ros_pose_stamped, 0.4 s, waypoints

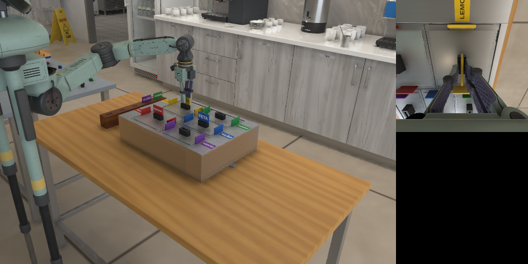R 784 -196 172, 1 -1 -100, 100 1 1, 14. Base. Camera -286 -1261 750, 66 61 -44, 68 -73 2
pose: {position: {x: 0.7844, y: -0.1959, z: 0.1715}, orientation: {x: 0.705, y: 0.709, z: 0.000, w: 0.005}}
gripper: {position: 0.0140}
base: {forward: 0.0000, left: 0.0000, turn_left: 0.000}

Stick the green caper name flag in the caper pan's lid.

pose: {position: {x: 0.7843, y: -0.1960, z: 0.1826}, orientation: {x: 0.705, y: 0.709, z: -0.001, w: 0.005}}
